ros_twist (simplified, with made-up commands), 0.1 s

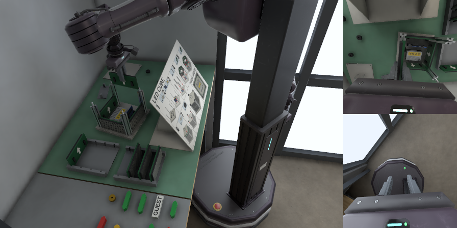R -40 -258 592, 0 0 -100, -100 0 0, 40. L 373 364 1021, 0 0 -100, -50 86 -1, 11. Base. Camera -521 695 1724, 59 -37 -72, -59 -80 -8

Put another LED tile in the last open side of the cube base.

right_twist: {linear: {x: 0.000, y: 0.000, z: 0.000}, angular: {x: 0.00, y: 0.00, z: 0.00}}
right_gripper: {position: 0.040}
left_twist: {linear: {x: 0.004, y: 0.001, z: -0.024}, angular: {x: 0.00, y: 0.00, z: 0.00}}
left_gripper: {position: 0.000}
cmd_vel: {linear: {x: 0.000, y: 0.000}, angular: {z: 0.00}}
